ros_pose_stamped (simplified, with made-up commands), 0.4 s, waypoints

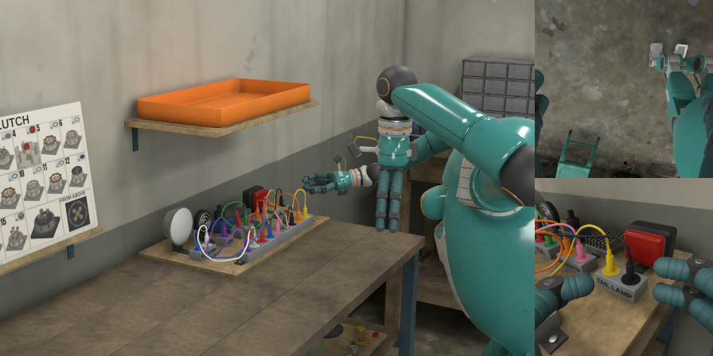R 582 -525 100, 92 36 -14, 37 -93 1, 45, tips 0 -32 131, 12 30 132, -12 30 132. L 233 371 325, 0 0 -100, 0 -100 0, 126, tips 0 75 145, 12 -74 147, -12 -74 147. Base. Camera 117 1714 752, 24 -93 -26, -97 -25 0
right_pose: {position: {x: 0.5823, y: -0.5251, z: 0.0997}, orientation: {x: -0.742, y: -0.145, z: -0.643, w: 0.119}}
right_gripper: {position: 0.0447}
right_thumb: {thumb_x: 0.0000, thumb_y: -0.0316, thumb_z: 0.1312}
right_index: {index_x: 0.0115, index_y: 0.0302, index_z: 0.1322}
right_middle: {middle_x: -0.0115, middle_y: 0.0303, middle_z: 0.1323}
left_pose: {position: {x: 0.2326, y: 0.3705, z: 0.3252}, orientation: {x: 1.000, y: 0.000, z: 0.001, w: 0.000}}
left_gripper: {position: 0.1261}
left_thumb: {thumb_x: 0.0000, thumb_y: 0.0751, thumb_z: 0.1454}
left_index: {index_x: 0.0115, index_y: -0.0740, index_z: 0.1466}
left_middle: {middle_x: -0.0115, middle_y: -0.0740, middle_z: 0.1466}
base: {forward: 0.0000, left: 0.0000, turn_left: 0.000}

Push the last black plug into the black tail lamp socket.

right_pose: {position: {x: 0.4964, y: -0.5107, z: 0.1302}, orientation: {x: -0.702, y: -0.247, z: -0.630, w: 0.222}}
right_gripper: {position: 0.0519}
right_thumb: {thumb_x: 0.0000, thumb_y: -0.0353, thumb_z: 0.1325}
right_index: {index_x: 0.0115, index_y: 0.0345, index_z: 0.1334}
right_middle: {middle_x: -0.0115, middle_y: 0.0342, middle_z: 0.1335}
left_pose: {position: {x: 0.2330, y: 0.3699, z: 0.3250}, orientation: {x: 1.000, y: 0.000, z: 0.000, w: 0.000}}
base: {forward: 0.0001, left: 0.0005, turn_left: 0.000}
